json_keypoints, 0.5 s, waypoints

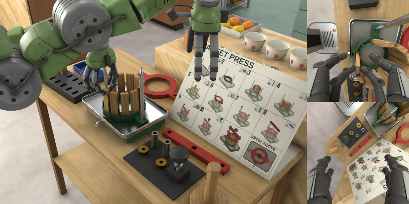R 569 -330 344, 0 1 -100, 64 77 1, 126, tips 18 -74 147, 18 74 147, -18 74 147, -18 -74 147. L 473 -8 149, 0 1 -100, 100 -3 0, 53, tips 18 34 147, 18 -34 147, -18 -12 148, -18 11 148. Base. Camera -6 -782 728, 55 60 -58, 74 -67 1
{"right": {"points": [569.1, -331.0, 464.1, 522.6, -386.5, 343.7, 616.0, -274.2, 344.5], "thumb": [18.4, -73.8, 146.7], "index": [18.4, 73.7, 146.7], "middle": [-18.4, 73.7, 146.7], "ring": [-18.4, -73.7, 146.7]}, "left": {"points": [473.4, -9.2, 269.4, 509.7, -9.2, 149.4, 437.1, -7.0, 149.5], "thumb": [18.5, 34.3, 146.7], "index": [18.4, -34.3, 146.6], "middle": [-18.4, -11.7, 148.4], "ring": [-18.4, 11.1, 148.3]}, "base": [0.0, 0.0, 0.000]}

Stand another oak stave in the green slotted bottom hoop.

{"right": {"points": [569.5, -330.9, 464.0, 523.0, -386.6, 343.7, 616.4, -274.2, 344.4], "middle": [-18.4, 73.6, 146.7]}, "left": {"points": [473.3, -9.2, 268.0, 509.7, -9.1, 148.0, 436.6, -6.9, 148.1], "index": [18.4, -34.9, 146.6], "middle": [-18.4, -18.7, 147.3], "ring": [-18.4, 17.5, 146.9]}, "base": [0.1, 0.0, 0.000]}
